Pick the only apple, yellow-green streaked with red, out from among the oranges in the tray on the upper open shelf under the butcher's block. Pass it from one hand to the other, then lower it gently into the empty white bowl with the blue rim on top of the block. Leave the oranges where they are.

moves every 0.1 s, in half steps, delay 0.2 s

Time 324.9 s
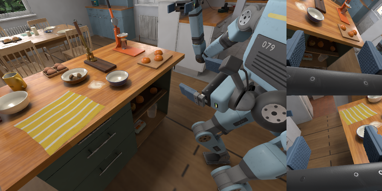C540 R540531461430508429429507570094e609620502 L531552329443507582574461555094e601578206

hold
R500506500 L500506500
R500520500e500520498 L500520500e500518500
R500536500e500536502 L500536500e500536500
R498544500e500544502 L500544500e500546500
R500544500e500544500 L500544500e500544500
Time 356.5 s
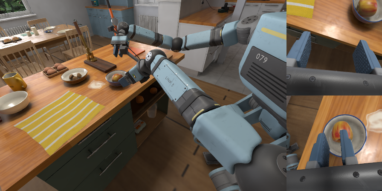C540 R456581436483559421403505525022e554591495 L475583377433563538549500587074e545560267

hold
hold
hold
hold
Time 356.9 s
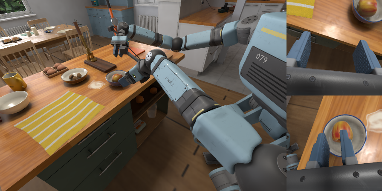C540 R456581436483559421403505525022e554591495 L475583377433563538549500587074e545560267

done
